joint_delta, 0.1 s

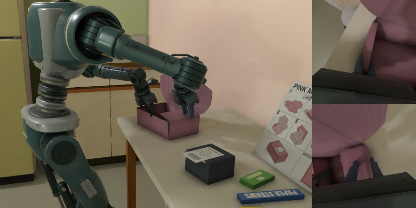R joints 63 49 -86 111 52 -61 67, 473 -153 878, 37 20 -91, 6 -98 -20, 34. L joints 42 27 -73 104 27 -85 73, 439 81 810, 38 2 -93, 5 -100 0, 8. Torso joints 440. Base. Camera -374 -1259 1320, 51 82 -28, 85 -53 1

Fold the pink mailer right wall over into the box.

R489539516490564560449500 L497500500498502505499496 B500500500
